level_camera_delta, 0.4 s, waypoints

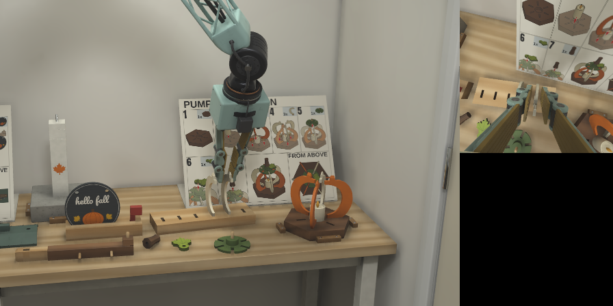R 4 596 1674, -13 93 35, 95 1 32, 21. Camera 728, 1 31 95, 100 -2 0

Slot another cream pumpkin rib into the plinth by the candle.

R500509503501500500500
